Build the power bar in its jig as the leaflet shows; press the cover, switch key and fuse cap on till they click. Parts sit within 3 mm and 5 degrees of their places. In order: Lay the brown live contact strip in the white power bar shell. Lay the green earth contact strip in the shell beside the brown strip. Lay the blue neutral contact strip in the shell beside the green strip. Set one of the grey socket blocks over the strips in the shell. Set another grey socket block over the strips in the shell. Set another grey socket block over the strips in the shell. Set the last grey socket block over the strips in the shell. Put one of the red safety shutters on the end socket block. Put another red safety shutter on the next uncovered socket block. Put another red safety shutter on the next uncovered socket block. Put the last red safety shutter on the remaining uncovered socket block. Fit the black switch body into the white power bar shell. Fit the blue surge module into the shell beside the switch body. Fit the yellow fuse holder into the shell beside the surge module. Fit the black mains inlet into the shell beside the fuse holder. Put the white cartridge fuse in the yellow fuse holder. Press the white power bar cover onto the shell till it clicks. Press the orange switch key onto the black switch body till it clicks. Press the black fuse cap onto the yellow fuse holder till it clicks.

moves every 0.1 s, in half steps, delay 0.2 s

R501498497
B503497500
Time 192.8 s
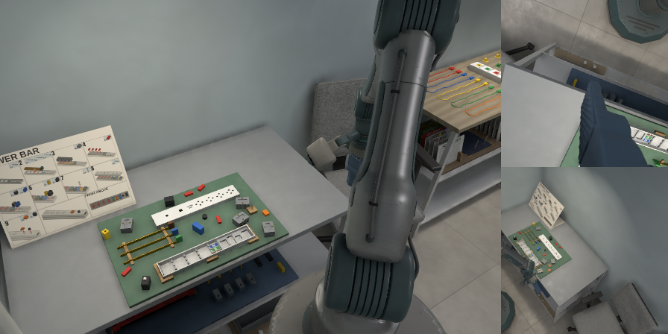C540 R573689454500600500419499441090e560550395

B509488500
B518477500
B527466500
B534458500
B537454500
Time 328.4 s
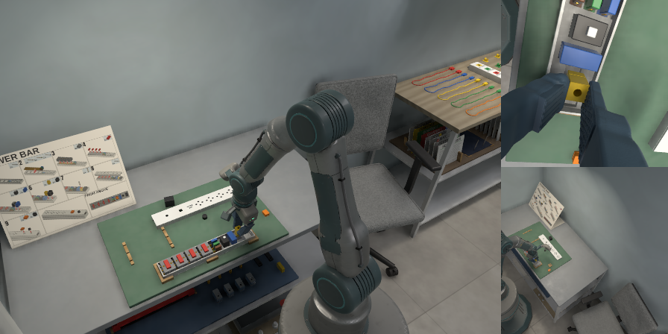C540 R493752469490598516450481585017e537611417

R502518499497502499500
R501520502
R501516502500500500500
R502512499
R502512496
hold
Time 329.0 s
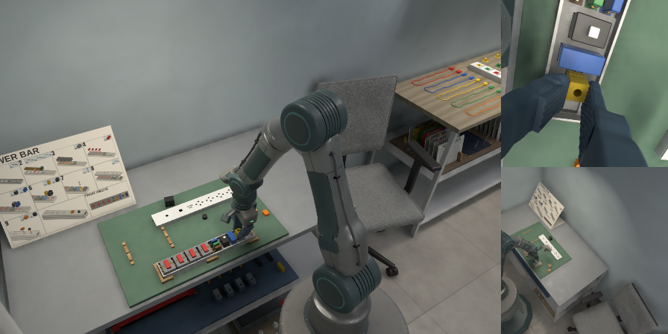C540 R493756469491598515451482585017e534613420

hold
hold
hold
hold
R502500499
R502490499
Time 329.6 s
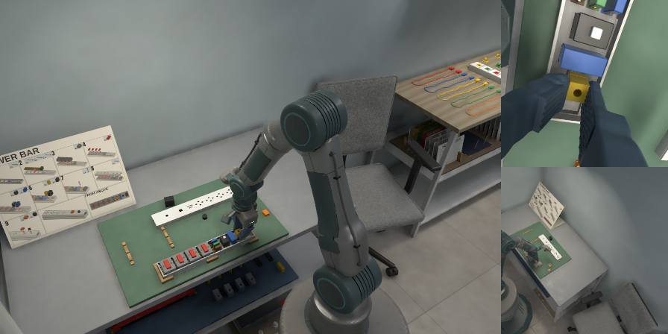C540 R493756469490598516450482585017e534613420

R502488499
R501490497
hold
hold
hold
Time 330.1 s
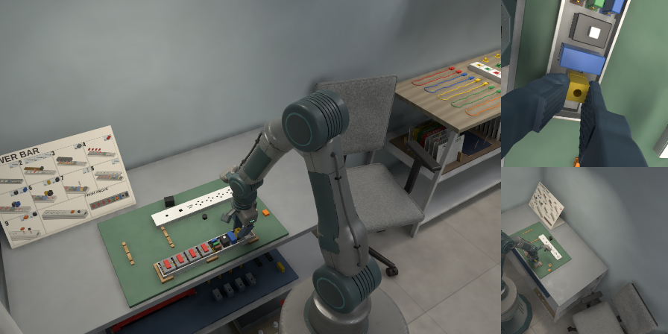C540 R493755469491598516450482585017e535613419

R503500498497500499500
R503504498495500496500
R502508499
R502510499
R502508499
R502508499
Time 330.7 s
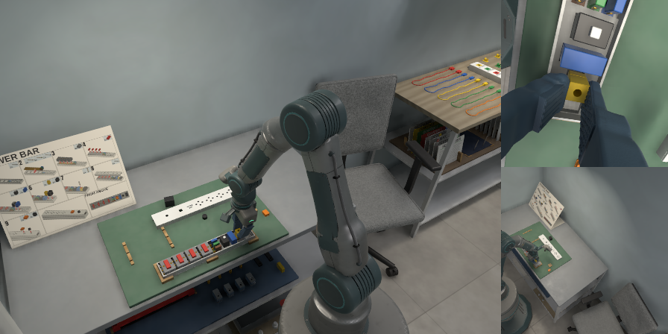C540 R493756469492599513450485585017e534613421

hold
hold
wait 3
R502498499500500500511
hold
hold
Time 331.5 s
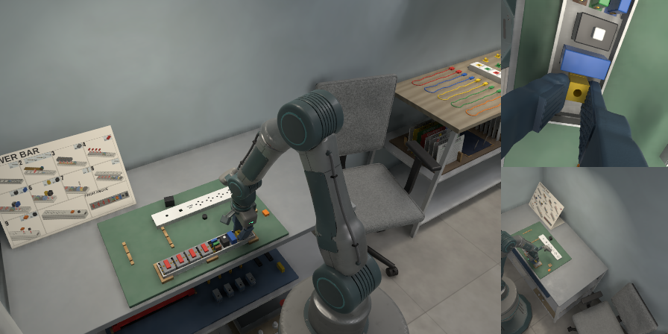C540 R493758469492599513450485585017e533614422

hold
R498484501500498500500
R492456503500494500500
R475440513500484500500
R446444527500470500500
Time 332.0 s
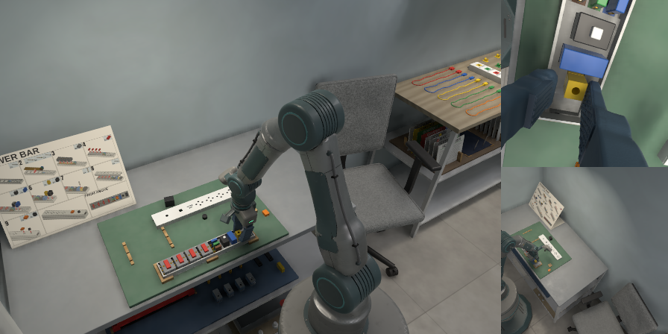C540 R493756469492599513449485585028e533614421

R423464540497458499500
R412484545496450498500
R411494547499448498500
R409498548500448500500
R409498548500448500500
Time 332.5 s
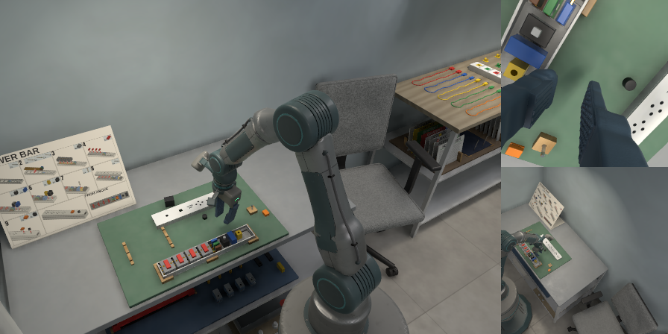C540 R475746478490599508423487563028e531615422

R409498548499448498500
R411498547499448498500
R411498547500448500500
R412498548500450500500
R412496548500450500500
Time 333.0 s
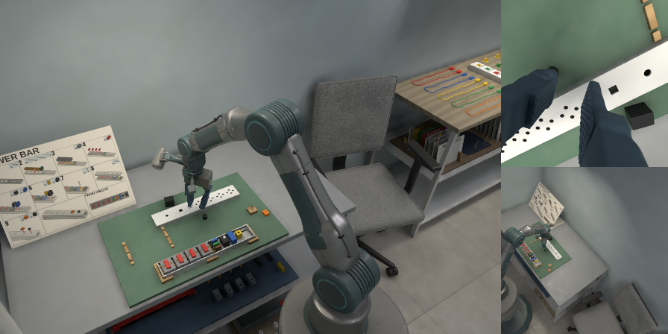C540 R451746491490599501402490520028e516627434

R413502547500450500500
R420510543501454502500
R439522532501464502500
R465534519501480502500
R487532509501492502500
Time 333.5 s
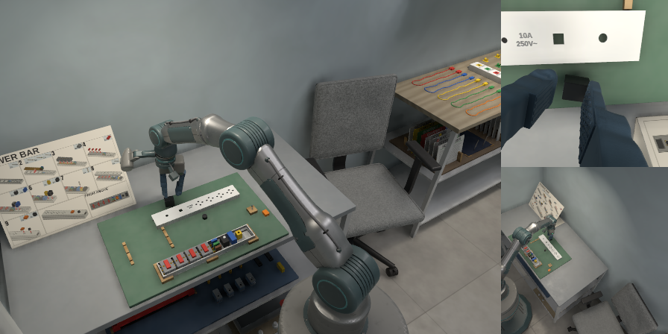C540 R428748503492600497404491475028e500646445

R498516504
hold
hold
hold
hold
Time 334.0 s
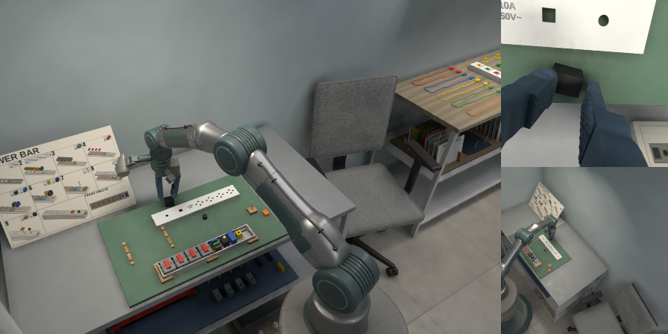C540 R424754505491600496405491469028e496654448

R503498498500500500511
hold
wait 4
R502500499
R503504501
R504510499
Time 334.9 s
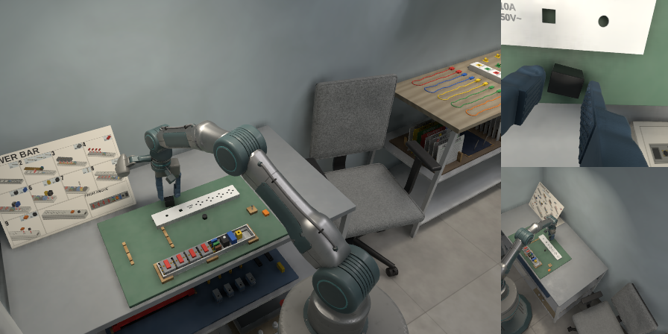C540 R424754505492600496405491469039e496654448

R504514499
R502516499
R502514499
R502510499
hold
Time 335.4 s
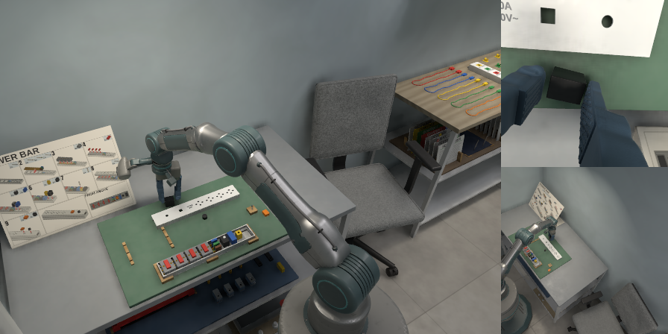C540 R424757505492600496405491469039e496655449

hold
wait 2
R503496501500500500487
hold
R503498498
R503498498
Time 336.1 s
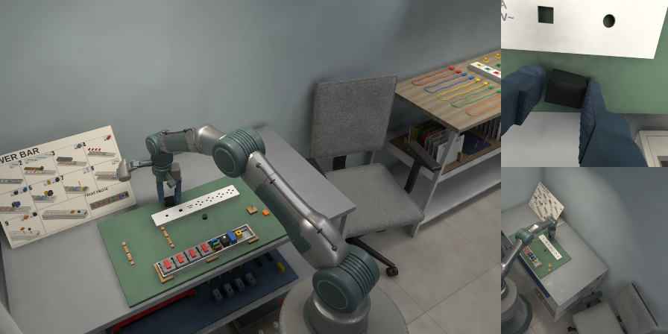C540 R424759505492600496405491469039e495656449

R503494498
R508468497500502500500
R519438492500508500500
R544424479501522502490
R571434469500536500500
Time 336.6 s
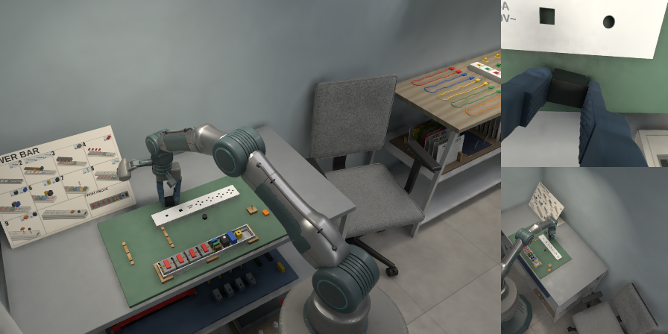C540 R425757505492600496405491470033e496655448

R591454462500546500500
R598478459500552500500
R600492455499552498500
R602496454499552498500
R603498456499554498500
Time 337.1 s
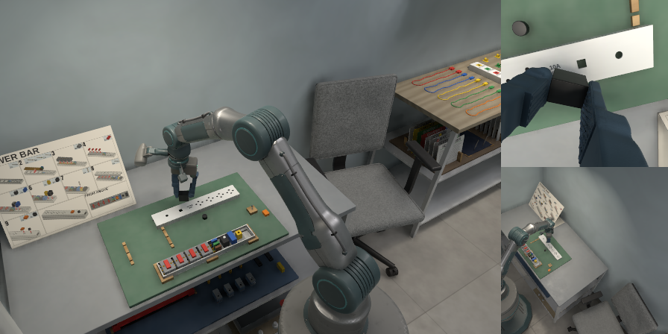C540 R443743497490599500401490503032e510633439

R603498456499554498500
R600496455499554498500
R600496455500552500500
R602498454502552499500
R602500457501552497500
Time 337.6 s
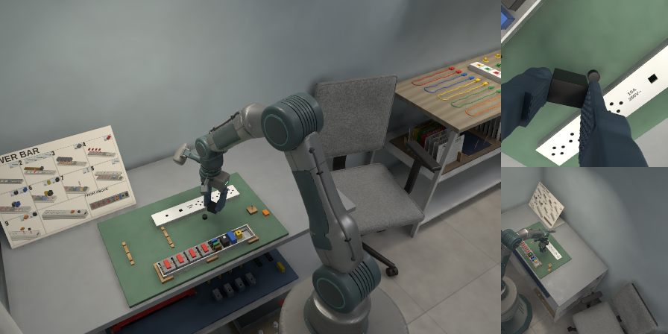C540 R470743486491599504414490551032e526619428

R594510460499550498500
R580522465499542498500
R550538478499526498500
R520546491
R503534498
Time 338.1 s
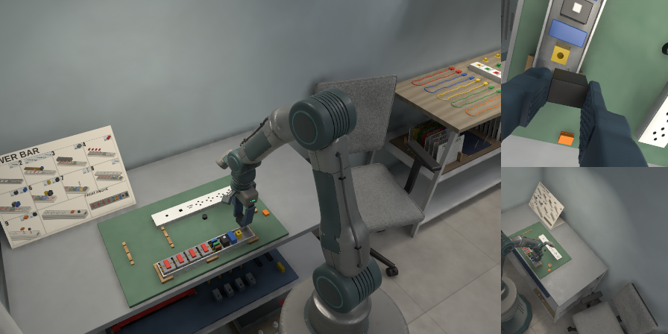C540 R495746475494599508446490583032e539611419

hold
hold
hold
hold
R503506501500502500500
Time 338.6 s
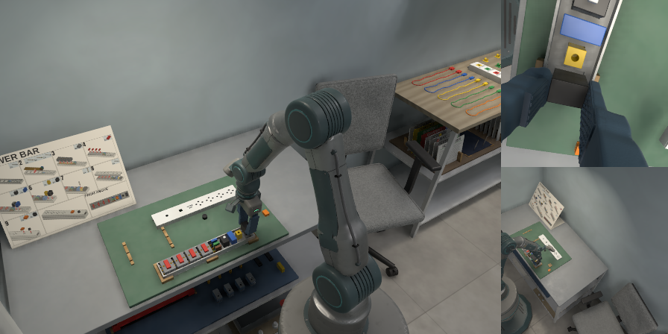C540 R498752474495600508449490586032e537613422

R503516501
R502518499
R502516499
R502512499
R502510499
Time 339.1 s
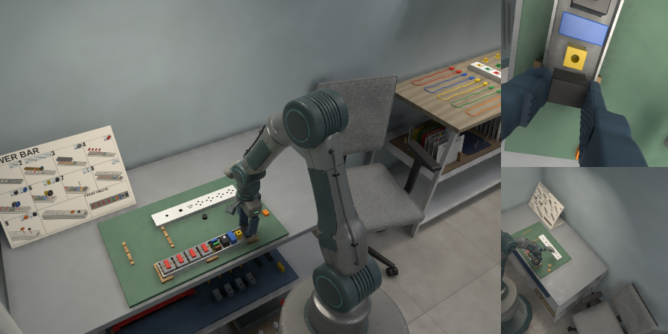C540 R498755474495600508450490586032e535614424

hold
hold
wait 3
R500500500500500500510
R500500500500500500503
hold
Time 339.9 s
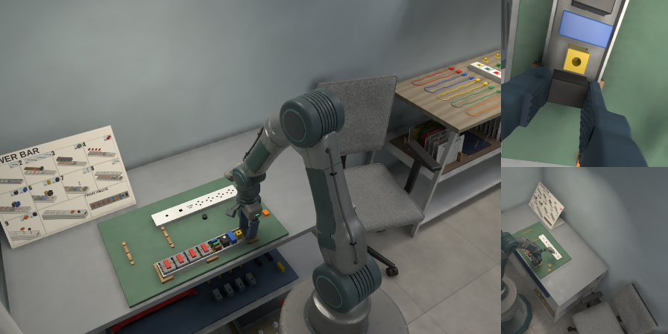C540 R498758474495600508450490586032e534615426

R501498497
hold
hold
R503484505
R506462513499500498500
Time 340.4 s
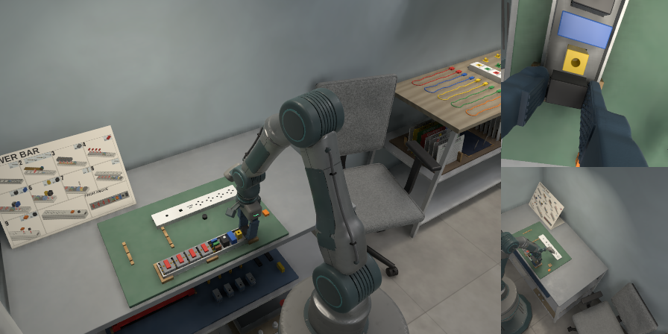C540 R498758474495600508450491586036e534615426

R513454537
R523468572496500498500
R528488595493500497500
R529496596493500497500
R526504577496500498500
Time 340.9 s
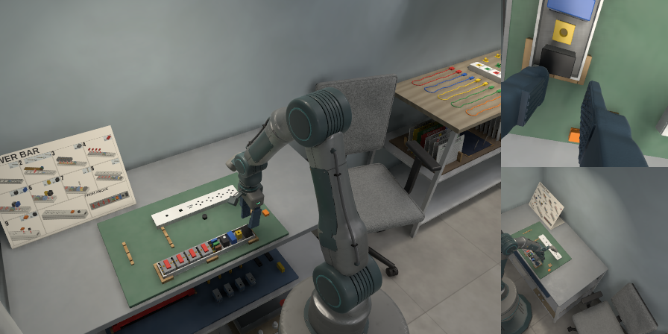C540 R500751482496600507450492586036e537614426

R519514552
R510516529501500497500
R504508509
hold
hold
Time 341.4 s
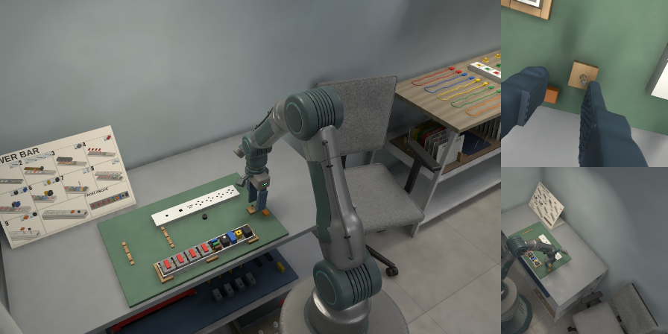C540 R506753501498600502450497586036e537621439

hold
R499498498
hold
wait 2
R501498497501500502478
hold
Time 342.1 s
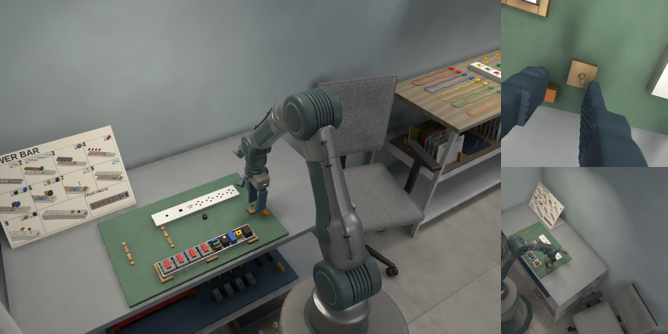C540 R506753501498600502450497586036e537621439

R502496499500500500500
hold
hold
hold
R501502497
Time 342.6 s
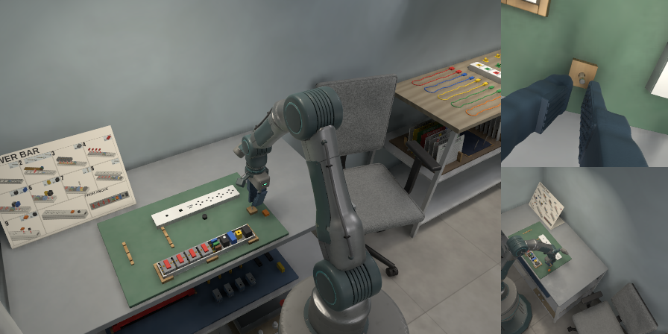C540 R506753501498600502450497586014e537621439

R501510497
R499516498
R499522498
R501524497
R501522497
R501514497
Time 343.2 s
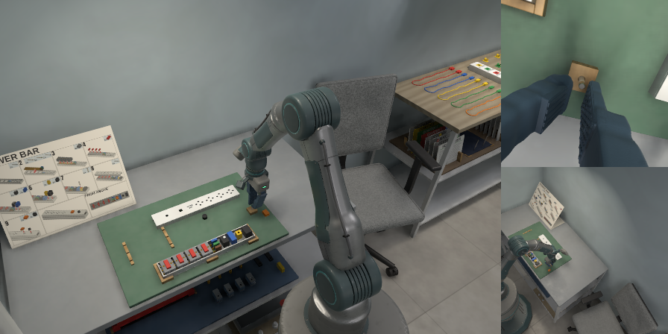C540 R505757501498600502450497586014e536622441

hold
hold
hold
R500498500500500500486
hold
hold
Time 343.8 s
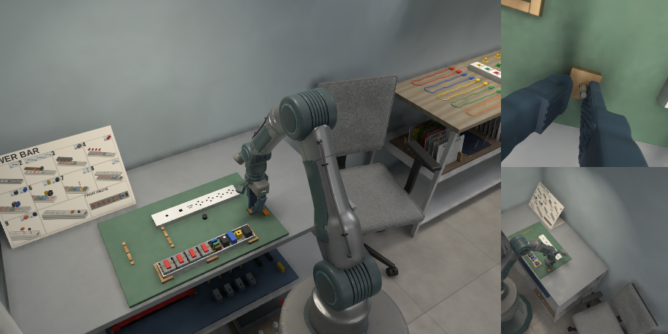C540 R506761501498600502450497586014e535624443

hold
hold
hold
R501482497
R501456497
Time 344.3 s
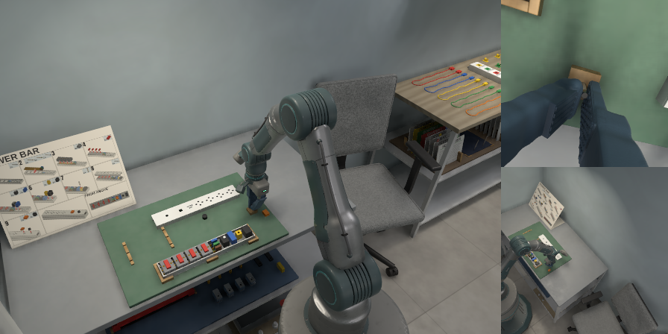C540 R506761501498600502450497586004e535624443

R494438480
R483436451504500502500
R475450420
R468474401505500504500
R463494397505500504500
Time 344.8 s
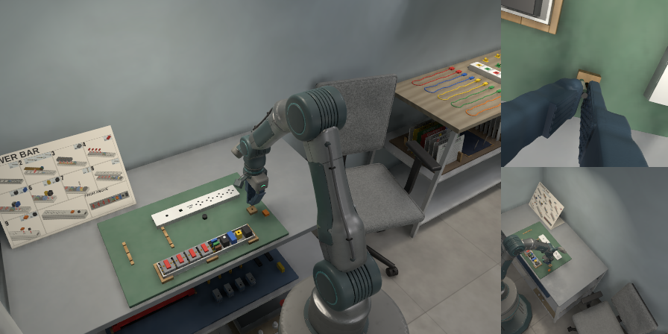C540 R503749494497600504450495586004e538618434

R467500402504500502500
R475504420502498503500
R482516445
R490518471
R497510488
